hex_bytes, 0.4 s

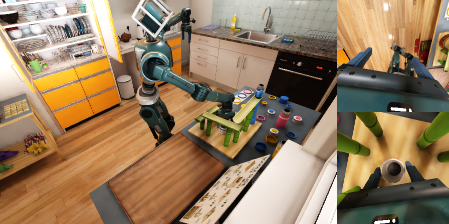R 335 835 856, -13 90 -41, -95 0 31, 68. L 130 424 1552, 1 100 0, 37 -1 -93, 110. Base. Camera 896, -4 62 79, 100 6 0

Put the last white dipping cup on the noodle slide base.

8917FC6CF800800800629800800800800800800000800800800
